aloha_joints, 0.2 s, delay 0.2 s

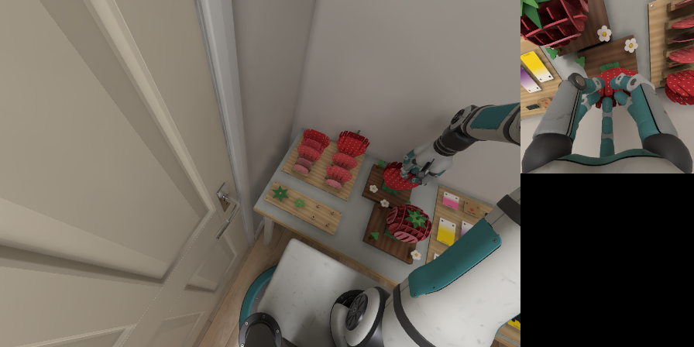R joints 6 27 105 0 48 -25, 578 -57 175, 0 0 -100, 95 32 0, 24, tips 0 -20 147, 19 -6 147, 12 16 146, -11 16 147, -20 -5 147. Torso joints 710. Base. Camera 1 219 831, 44 24 -87, 48 -88 0
[0.112, 0.463, 1.835, 0.002, 0.843, -0.436, 0.15, 0.000, -0.020, 0.147, 0.019, -0.006, 0.147, 0.012, 0.016, 0.146, -0.011, 0.016, 0.147, -0.020, -0.005, 0.147, 0.710, 0.000, 0.000, 0.000]

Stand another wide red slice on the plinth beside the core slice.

[0.114, 0.487, 1.836, 0.004, 0.818, -0.442, 0.15, 0.000, -0.020, 0.146, 0.019, -0.006, 0.147, 0.012, 0.016, 0.146, -0.012, 0.016, 0.146, -0.019, -0.006, 0.147, 0.710, 0.000, 0.000, 0.000]
